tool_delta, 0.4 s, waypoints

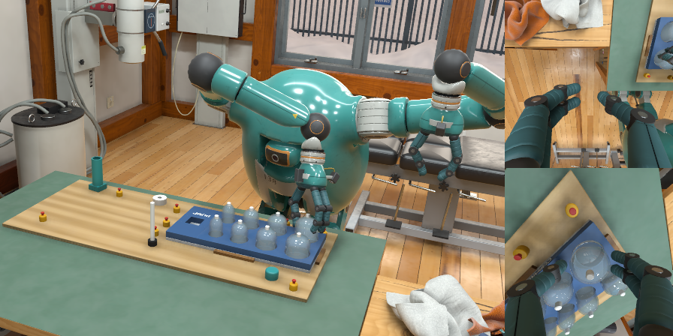R 170 624 1251, -3 95 -32, 54 -26 -80, 64, tips 0 -41 146, 12 40 146, -12 40 147. L 430 447 1192, 0 100 -1, -92 0 39, 24, tips 0 21 146, 12 -20 147, -12 -20 147. Base. Camera 690, 2 36 93, 100 -6 0

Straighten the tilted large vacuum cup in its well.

R501501500500500500492t500502500i500499500m500499500 L499500500500499500501t500500500i500500500m500500500 B500500500
